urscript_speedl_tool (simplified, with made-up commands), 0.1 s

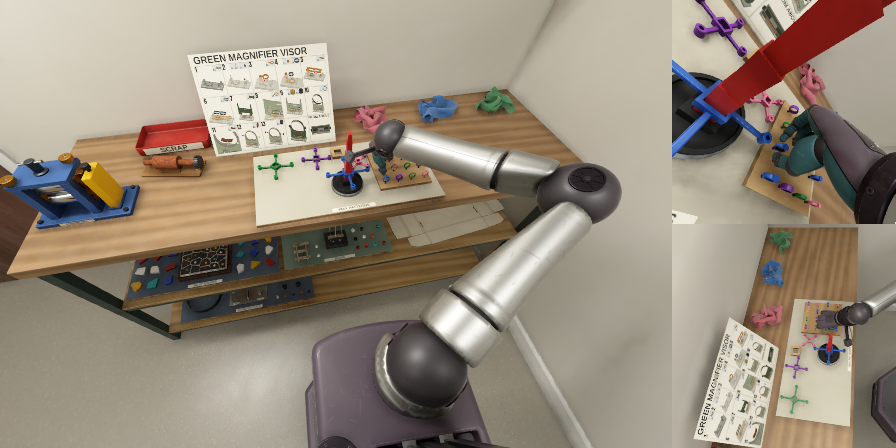R 142 598 634, 27 96 5, -21 0 98, 10, tips 15 29 125, 15 64 126, 7 43 74, -10 40 66, -21 39 59. Base. Camera 642, 0 82 57, 100 0 0

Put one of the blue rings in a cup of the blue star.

speedl(in_tool([0.000, 0.000, 0.000, 0.00, 0.00, 0.00]), a=5)
rq_move(249)
set_thumb([0.000, 0.024, 0.000])
set_index([0.000, -0.029, 0.000])
set_middle([0.000, 0.000, 0.000])
set_ring([0.000, 0.000, 0.000])
set_little([0.000, 0.000, 0.000])
set_base([0.000, 0.000, 0.00])
